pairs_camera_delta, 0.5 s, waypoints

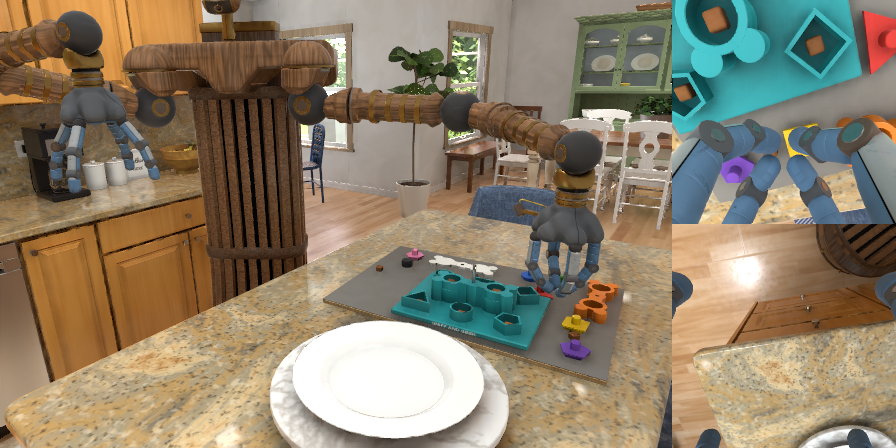R -502 -111 1012, 2 95 31, 100 0 -7, 195, tips 0 -110 179, 109 0 179, 0 109 179, -109 0 179. L 467 131 979, 2 95 31, 14 -31 94, 17, tips 0 19 178, 18 0 177, 0 -18 177, -18 0 177. Base. Camera 543, -3 -95 -31

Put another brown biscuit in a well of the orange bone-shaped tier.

R: position x=+0 y=+0 z=+0 rotation rx=+0.1 ry=+0.0 rz=+0.0 | L: position x=+18 y=+32 z=-46 rotation rx=-0.6 ry=-13.2 rz=-5.0 grip=+5 thumb thumb_x=+0 thumb_y=+1 thumb_z=+1 index index_x=+4 index_y=+0 index_z=+2 middle middle_x=+0 middle_y=-4 middle_z=+2 ring ring_x=-4 ring_y=+0 ring_z=+2 | base forward=+0 left=+0 turn_left=+0.0
